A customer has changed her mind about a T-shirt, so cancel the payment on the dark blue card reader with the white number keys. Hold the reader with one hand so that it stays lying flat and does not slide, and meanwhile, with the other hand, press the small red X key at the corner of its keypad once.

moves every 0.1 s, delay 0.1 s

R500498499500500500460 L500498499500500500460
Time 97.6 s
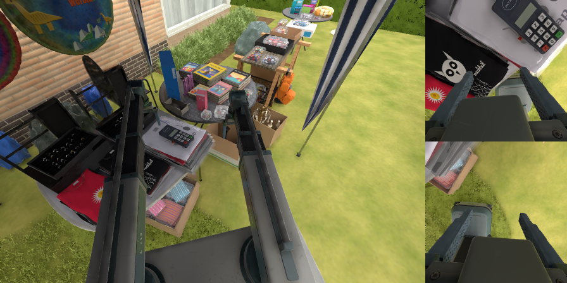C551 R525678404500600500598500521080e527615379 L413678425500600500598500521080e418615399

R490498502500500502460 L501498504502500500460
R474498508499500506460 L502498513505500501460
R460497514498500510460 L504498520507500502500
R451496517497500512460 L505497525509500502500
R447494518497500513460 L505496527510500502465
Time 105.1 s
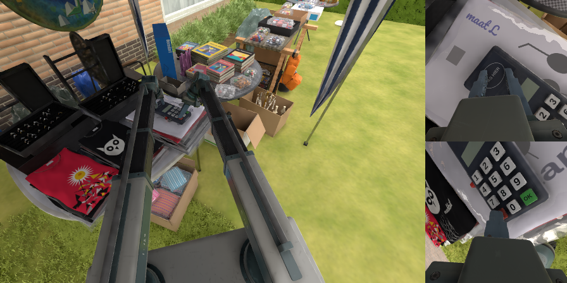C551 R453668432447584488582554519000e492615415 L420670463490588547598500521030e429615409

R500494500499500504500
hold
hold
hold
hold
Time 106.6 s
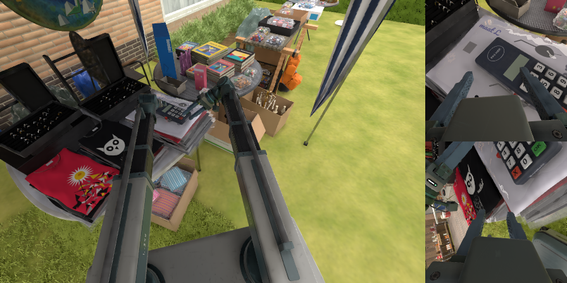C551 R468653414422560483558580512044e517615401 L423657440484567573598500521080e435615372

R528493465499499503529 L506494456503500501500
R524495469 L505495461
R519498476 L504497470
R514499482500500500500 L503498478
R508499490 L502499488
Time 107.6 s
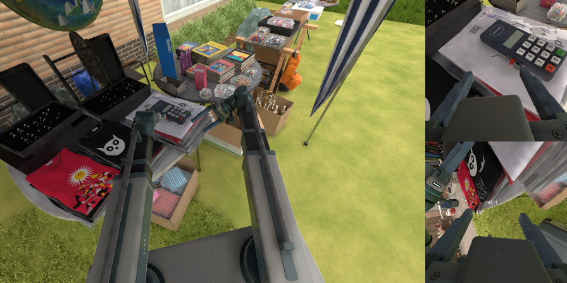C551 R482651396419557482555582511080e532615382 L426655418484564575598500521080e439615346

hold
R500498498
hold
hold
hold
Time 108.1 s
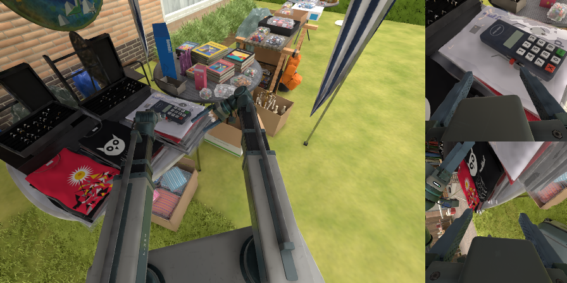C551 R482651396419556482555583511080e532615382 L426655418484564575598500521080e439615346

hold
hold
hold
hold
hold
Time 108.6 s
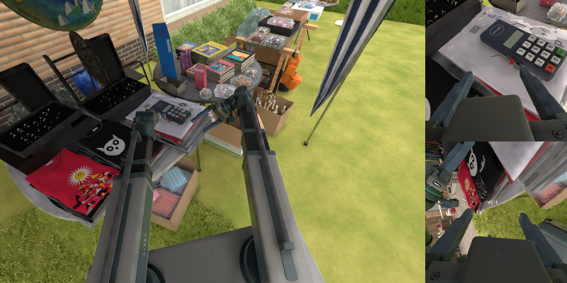C551 R482651396419556482555583511080e532615382 L426655418484564575598500521080e439615346

hold
hold
hold
hold
hold
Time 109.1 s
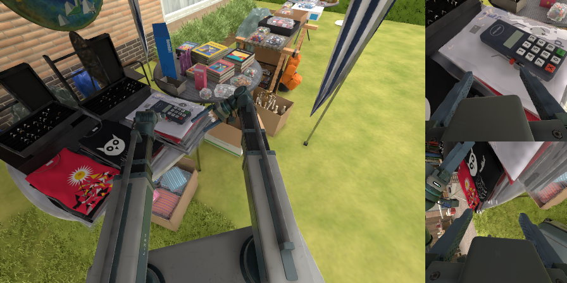C551 R482651396419556482555583511080e532615382 L426655418484564575598500521080e439615346

hold
hold
hold
hold
hold
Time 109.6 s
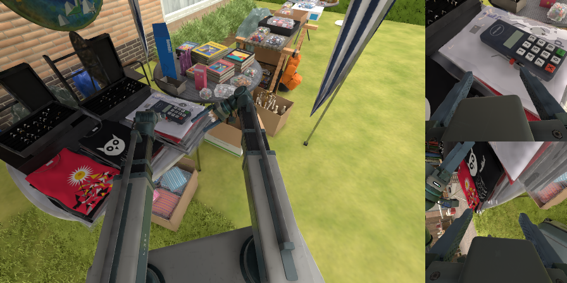C551 R482651396419556482555583511080e532615382 L426655418484564575598500521080e439615346

done
